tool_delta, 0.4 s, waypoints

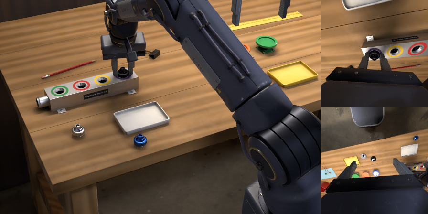R 240 586 1100, 0 100 0, -94 0 -33, 110. L -86 820 1213, -4 97 25, -98 1 -20, 31. Camera 876, 1 61 79, 100 -2 0

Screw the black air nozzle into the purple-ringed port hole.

R500500500500500500500 L500501500511500542492
